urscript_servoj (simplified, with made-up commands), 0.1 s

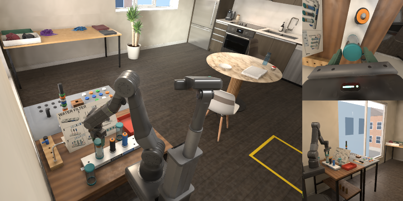R joints -43 28 107 0 44 108, 382 207 187, 0 0 -100, -91 -42 0, 69. Torso joints 479. Base. Camera -510 480 1141, 66 -50 -56, -55 -83 8
servoj([-0.7445, 0.4905, 1.8747, -0.0039, 0.7725, 1.8852])
rq_move(96)
set_torso([0.479])
set_base([0.000, 0.000, 0.0000])

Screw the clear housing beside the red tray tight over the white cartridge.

servoj([-0.7447, 0.4888, 1.8745, -0.0018, 0.7741, 1.3691])
